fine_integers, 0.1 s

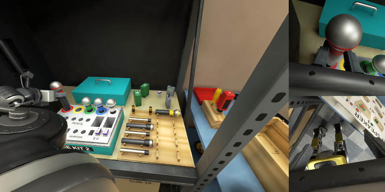R 281 -152 1167, 0 0 -100, 0 -100 0, 110. L 149 705 1016, 67 52 -52, 61 -79 0, 30. Base. Head 43 35. Camera 104 61 1343, 59 56 -58, 68 -73 0
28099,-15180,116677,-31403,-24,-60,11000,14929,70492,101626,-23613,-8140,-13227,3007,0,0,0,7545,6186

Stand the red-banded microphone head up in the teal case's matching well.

28089,-15232,116655,-31402,-20,-54,11000,14401,71051,100769,-23594,-8214,-13169,2010,-32,-2,1,7545,6186
